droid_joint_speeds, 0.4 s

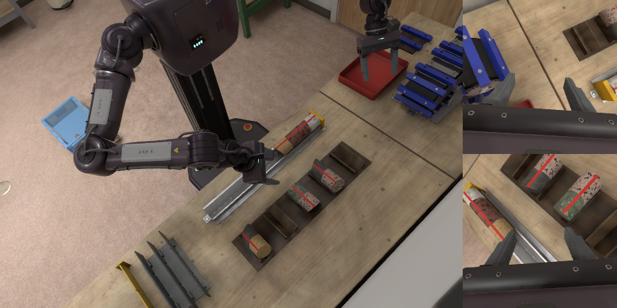R joints 55 53 -62 107 -63 -5 -91, 492 -102 122, 19 53 -83, 72 -65 -24, 74. L joints 79 87 -84 113 -50 1 -97, 514 335 176, 49 -30 -82, -52 -85 0, 75. Torso joints 718. Base. Camera 861 -377 982, -49 22 -84, 64 75 -18

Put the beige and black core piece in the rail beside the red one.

[-0.06, 0.23, 0.10, -0.02, 0.08, -0.18, 0.41, 0.33, 0.00, 0.00, 0.00, 0.00, 0.00, 0.00, 0.00, 0.32, 0.000, 0.000, 0.000, 0.000]
